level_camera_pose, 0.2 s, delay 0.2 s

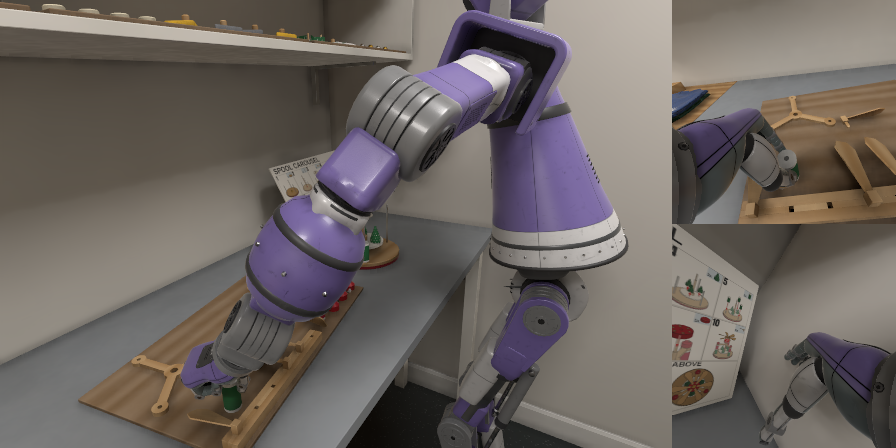R 184 329 1429, -5 91 42, -12 -42 90, 96, tips 15 -12 123, 21 106 124, 4 106 125, -13 107 122. L -193 445 510, 6 92 38, 99 0 -16, 13, tips 15 -25 124, 15 -63 125, 6 -43 73, -10 -40 64. Base. Camera 501, -1 33 94, 100 4 0
R546582607495591542488458590096t500500500i500500500m500500500r500500500 L452611377506592538599500484013t500500500i500500500m500500500r500500500 B500500500

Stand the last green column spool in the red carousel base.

L452607377506592538599500484000t501484496i502514496m500500496r500500496
